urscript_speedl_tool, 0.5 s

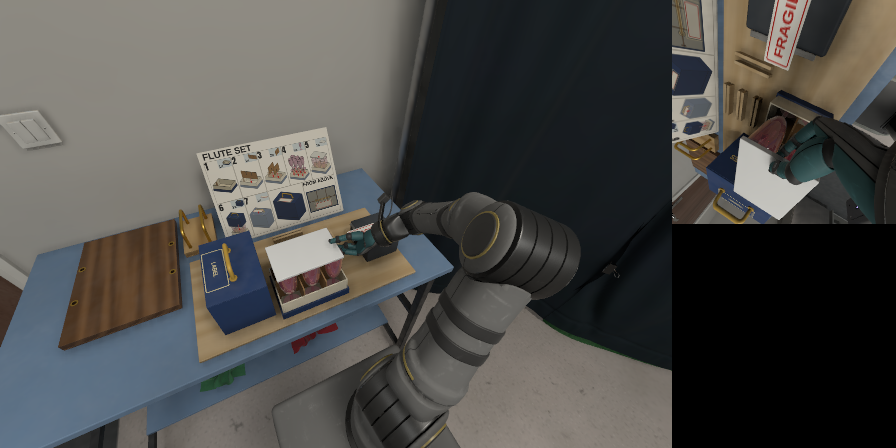R -7 527 455, -100 1 2, 1 100 0, 0, tips 13 32 104, 14 47 105, 5 38 53. Base. Camera 1512, 0 71 71, 100 0 0

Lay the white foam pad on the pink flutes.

speedl(in_tool([0.007, 0.000, -0.016, 0.00, 0.00, 0.00]), a=5)
rq_move(232)
set_thumb([-0.001, -0.022, 0.001])
set_index([-0.003, 0.022, 0.001])
set_middle([0.000, -0.002, 0.008])
set_base([0.000, 0.000, 0.000])
